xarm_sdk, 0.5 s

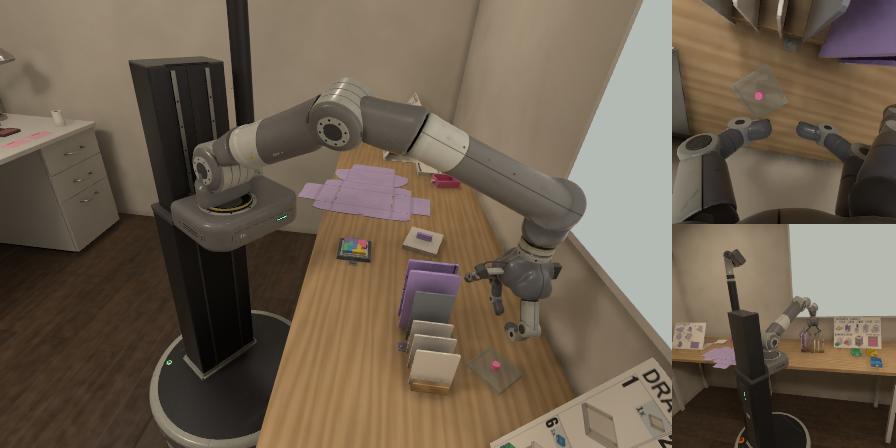R 739 206 107, -1 0 -100, -71 70 1, 29, tips 0 -27 158, 30 125 157, 0 25 160, -30 125 157. Base. Camera 815 -460 655, -55 66 -52, 75 66 6
arm.set_servo_cartesian([739.2, 206.4, 106.6, 179.4, -0.5, -134.5])
arm.set_gripper_position(164)
arm.move_thumb(0.0, -27.3, 158.1)
arm.move_index(30.3, 124.7, 156.8)
arm.move_middle(0.0, 25.4, 160.2)
arm.move_ring(-30.3, 124.8, 156.7)
base.move(0.0, 0.0, 0.0)

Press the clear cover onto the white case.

arm.set_servo_cartesian([760.3, 166.2, 69.0, 179.8, -0.1, -134.3])
arm.set_gripper_position(166)
arm.move_index(30.3, 124.8, 156.8)
arm.move_middle(0.0, 25.2, 160.1)
arm.move_ring(-30.3, 124.9, 156.6)
